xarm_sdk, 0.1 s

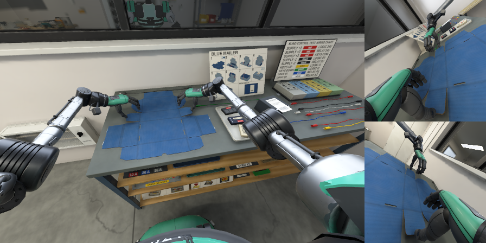R 668 -155 46, 14 30 -94, 39 86 33, 66, tips 14 4 124, 21 85 126, 4 85 125, -12 86 122, -28 88 110. L 672 148 46, 14 -29 -95, -37 87 -32, 66, tips 14 -4 124, 21 -85 126, 4 -85 125, -12 -86 122, -27 -88 110. Base. Head -12 41. Camera 117 -17 497, 68 -15 -72, -20 -98 2
right.set_servo_cartesian([668.4, -155.3, 46.5, 160.6, -0.1, 155.5])
right.set_gripper_position(583)
right.move_thumb(13.9, 4.4, 124.3)
right.move_index(21.0, 85.3, 125.6)
right.move_middle(4.1, 85.1, 125.0)
right.move_ring(-12.4, 86.2, 121.7)
right.move_little(-27.9, 87.6, 109.6)
left.set_servo_cartesian([671.7, 147.6, 45.8, -161.2, 0.6, -156.6])
left.set_gripper_position(587)
left.move_thumb(13.7, -3.9, 124.3)
left.move_index(20.9, -85.4, 125.6)
left.move_middle(4.1, -85.0, 125.3)
left.move_ring(-12.4, -85.8, 121.6)
left.move_little(-27.1, -87.5, 109.6)
base.move(0.0, 0.0, 0.0)
head.move(-11.5, 41.3)

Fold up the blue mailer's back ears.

right.set_servo_cartesian([667.7, -142.3, 70.1, 159.1, -0.2, 155.5])
right.set_gripper_position(453)
right.move_thumb(16.9, 11.9, 124.3)
right.move_middle(4.1, 85.1, 124.8)
right.move_ring(-12.5, 85.5, 121.7)
right.move_little(-27.9, 87.4, 109.7)
left.set_servo_cartesian([671.1, 135.1, 69.7, -159.7, 0.5, -156.6])
left.set_gripper_position(454)
left.move_thumb(16.7, -12.0, 124.7)
left.move_index(20.9, -85.6, 125.6)
left.move_middle(4.1, -85.1, 125.8)
left.move_ring(-12.4, -85.7, 121.6)
left.move_little(-27.0, -87.4, 109.7)
base.move(-0.1, -0.2, 0.0)
